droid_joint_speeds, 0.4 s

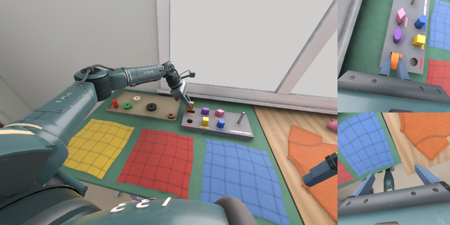R joints 106 69 -89 131 -75 98 -117, 328 -257 965, 0 0 -100, 0 -100 0, 110. L joints 85 32 -94 57 -60 64 -63, 623 149 851, 11 -55 -83, -98 -18 -1, 17. Torso joints 315. Base. Head 24 41. Camera 106 34 1250, 69 31 -66, 41 -91 0

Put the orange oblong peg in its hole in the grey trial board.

[0.00, 0.00, 0.00, 0.00, 0.00, 0.00, 0.00, 0.00, -0.01, -0.07, 0.00, -0.05, -0.01, -0.01, 0.01, 1.00, 0.000, 0.000, 0.000, 0.000, 0.00, 0.00]
